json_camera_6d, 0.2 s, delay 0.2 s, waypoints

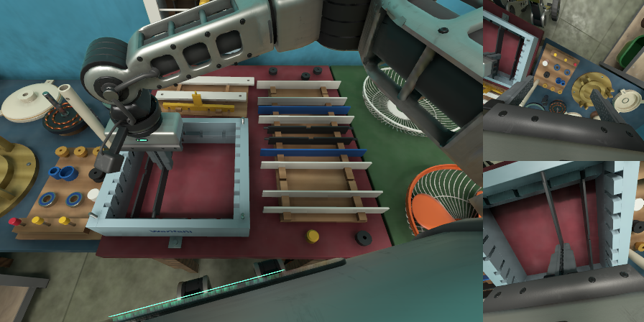R -155 4 439, 0 54 84, -100 0 0, 3. L -410 -32 213, 0 54 84, -97 19 -12, 110. Base. Head -13 57. Camera 439, 0 -54 -84
{"right": {"position": [-0.155, 0.004, 0.439], "rotation": [-0.003, 0.842, -0.539, -1.000, -0.002, 0.003], "gripper": 0.003}, "left": {"position": [-0.410, -0.032, 0.213], "rotation": [0.228, 0.820, -0.525, -0.974, 0.193, -0.122], "gripper": 0.110}, "base": [0.000, 0.000, 0.000], "head": [-0.231, 1.002]}

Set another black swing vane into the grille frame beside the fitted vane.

{"right": {"position": [-0.155, 0.018, 0.462], "rotation": [-0.008, 0.842, -0.539, -1.000, -0.008, 0.002], "gripper": 0.000}, "left": {"position": [-0.410, -0.032, 0.213], "rotation": [0.228, 0.820, -0.525, -0.974, 0.193, -0.122], "gripper": 0.110}, "base": [0.000, 0.000, 0.000], "head": [-0.230, 1.001]}
